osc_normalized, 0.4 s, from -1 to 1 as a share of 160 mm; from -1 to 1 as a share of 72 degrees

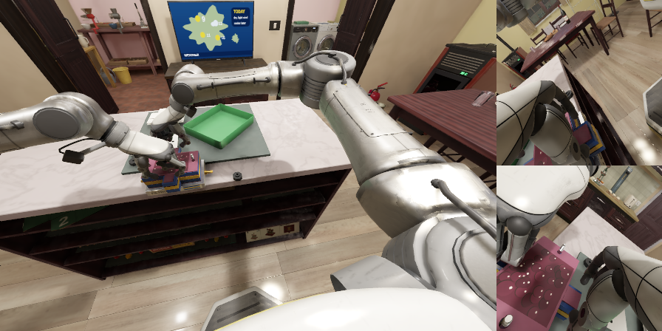R 639 79 94, 0 0 -100, 14 99 0, 28, tips 15 20 122, 16 81 124, 7 47 80, -11 44 71. L 504 99 95, 0 -1 -100, 14 99 -1, 28, tips 15 -20 122, 17 -81 123, 7 -47 80, -11 -44 72. Base. Head -19 46. Camera 132 -25 466, 66 -22 -72, -32 -95 0

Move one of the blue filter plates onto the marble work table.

[-0.004, 0.006, -0.149, 0.000, 0.000, 0.000, 0.54, 0.004, 0.024, 0.000, 0.004, -0.020, 0.001, 0.000, 0.000, 0.000, 0.000, 0.000, 0.000, 0.009, -0.004, -0.146, 0.000, 0.002, -0.004, 0.53, 0.003, -0.020, 0.000, 0.000, 0.016, 0.000, 0.000, 0.000, 0.000, 0.000, 0.000, 0.000, 0.000, 0.000, 0.000, 0.000, 0.000]
